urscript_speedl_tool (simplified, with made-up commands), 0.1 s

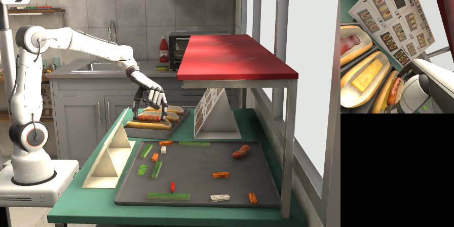R -101 473 1656, -9 94 -33, 96 0 -28, 71, tips 22 4 177, 22 129 178, 9 64 89, -14 61 80, -31 59 72. Base. Camera 540, -1 27 96, 100 2 0

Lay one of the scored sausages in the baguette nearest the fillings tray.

speedl(in_tool([-0.002, 0.001, 0.004, 0.00, 0.00, 0.00]), a=5)
rq_move(123)
set_thumb([-0.003, -0.050, 0.000])
set_index([0.000, 0.046, 0.000])
set_middle([0.000, 0.000, 0.000])
set_ring([0.000, 0.000, 0.000])
set_little([0.000, 0.000, 0.000])
set_base([0.000, 0.000, 0.00])
